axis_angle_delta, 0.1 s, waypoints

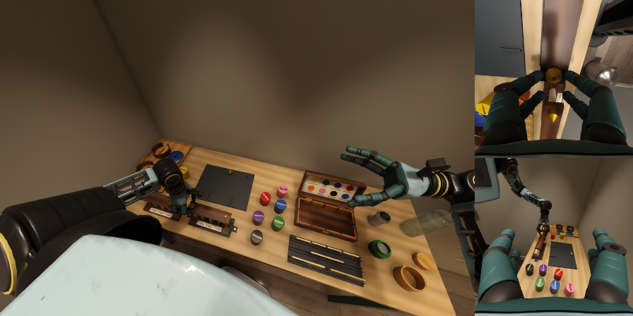R 446 -112 410, -26 96 -12, 95 28 15, 112, tips 19 -66 131, 19 66 131, -19 66 131, -19 -66 131. L 260 339 126, -1 -3 -100, -95 -31 2, 29, tips 19 23 131, 19 -22 131, -19 -22 131, -19 22 131. Base. Camera 120 36 748, 56 30 -78, 47 -88 0

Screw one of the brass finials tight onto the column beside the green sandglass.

right position: 0.0 0.0 0.0; rotation: 0.52 -0.81 -0.28 0.1
left position: -0.6 -0.2 0.0; rotation: 0.02 0.02 1.00 21.1; gripper: 3.0; index: 0.0 0.0 0.0; middle: 0.0 0.1 -0.1; ring: 0.0 0.0 0.0
base: 0.0 0.0 0.0
